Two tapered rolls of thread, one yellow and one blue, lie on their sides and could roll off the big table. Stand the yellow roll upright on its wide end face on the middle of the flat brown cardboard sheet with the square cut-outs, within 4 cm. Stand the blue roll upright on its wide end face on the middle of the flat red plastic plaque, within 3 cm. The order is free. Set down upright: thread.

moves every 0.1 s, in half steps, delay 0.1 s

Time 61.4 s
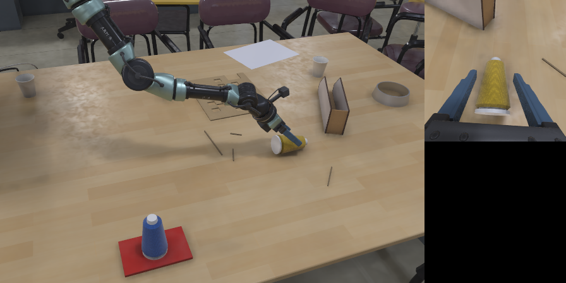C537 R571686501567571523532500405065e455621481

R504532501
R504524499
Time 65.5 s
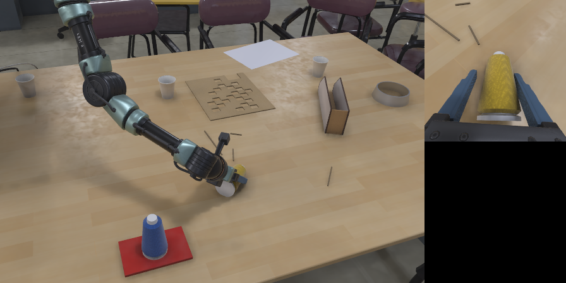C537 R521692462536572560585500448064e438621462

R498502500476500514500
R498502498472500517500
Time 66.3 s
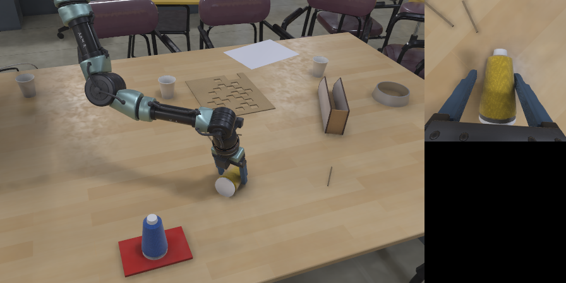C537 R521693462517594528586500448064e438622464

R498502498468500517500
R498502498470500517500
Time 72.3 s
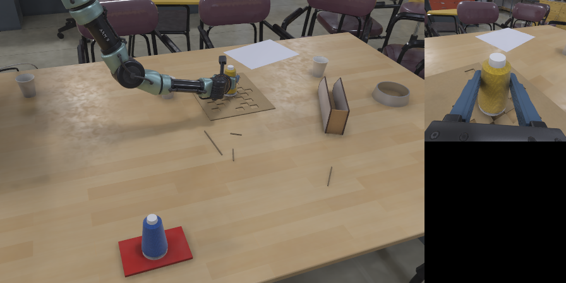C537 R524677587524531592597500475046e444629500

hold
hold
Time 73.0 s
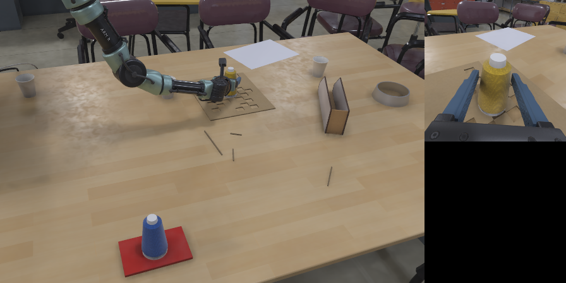C537 R524679587524530592597500475064e445629501

hold
hold
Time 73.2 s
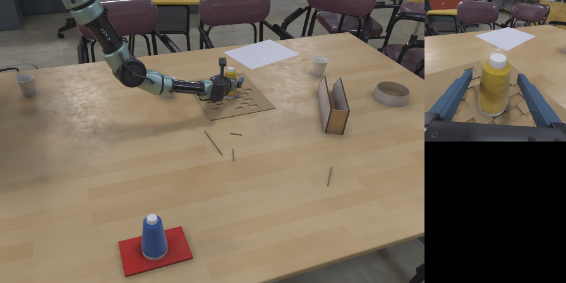C537 R524679587524531592597500475080e445629501

R496494490
R494478477
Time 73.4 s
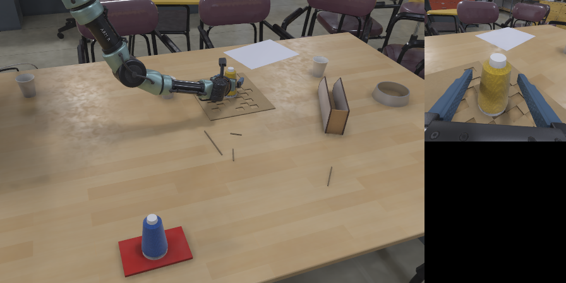C537 R524678587524531592597500475080e445629501

R490458461
R486440448
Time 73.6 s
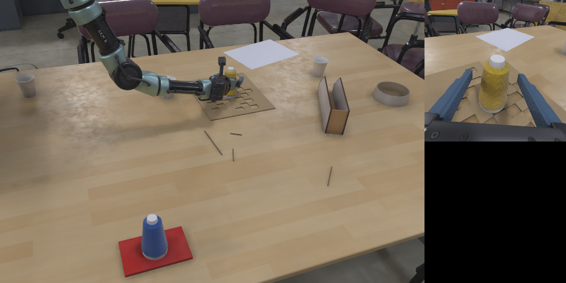C537 R523675584524531592597500475080e443630499

R485426442
R487420441
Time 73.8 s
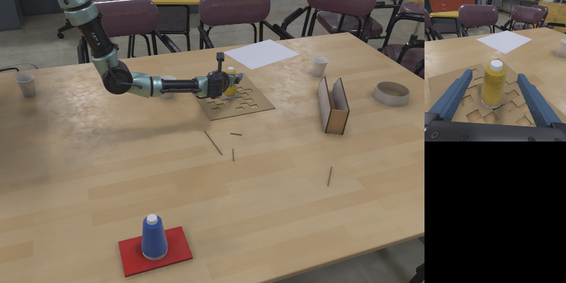C537 R521668578524531592597500475080e437632498

R488430451
R491448467
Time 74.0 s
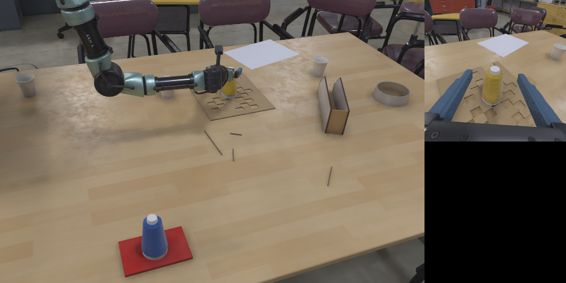C537 R520661573524531592597500475080e431634497

R495468481
R499486492
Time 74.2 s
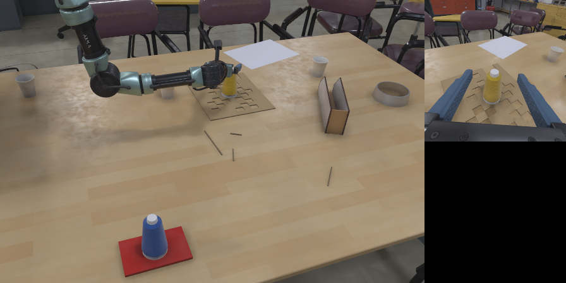C537 R519654568524531592597500475080e429634497

hold
hold
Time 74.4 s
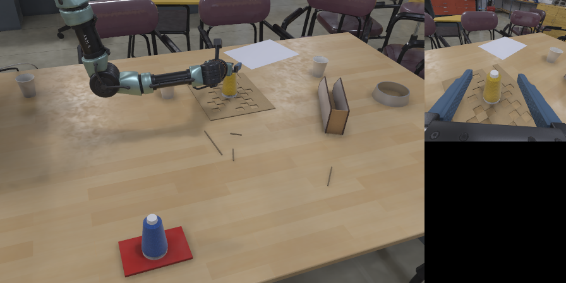C537 R518654568524531592597500475080e429634497

hold
hold
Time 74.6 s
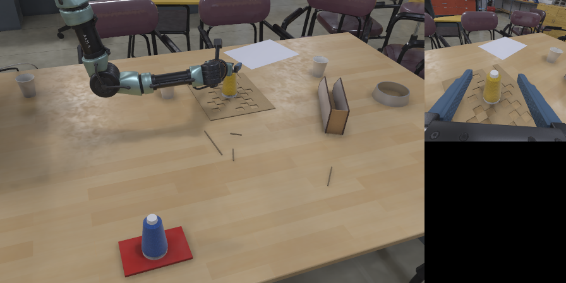C537 R518654568524531592597500475080e429634497

hold
hold
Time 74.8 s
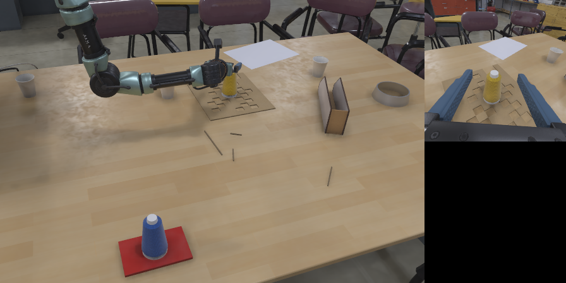C537 R518654568524531592597500475080e429634497

hold
hold
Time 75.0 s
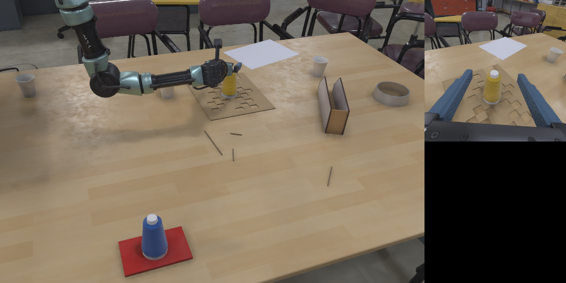C537 R518654568524531592597500475080e429634497

done
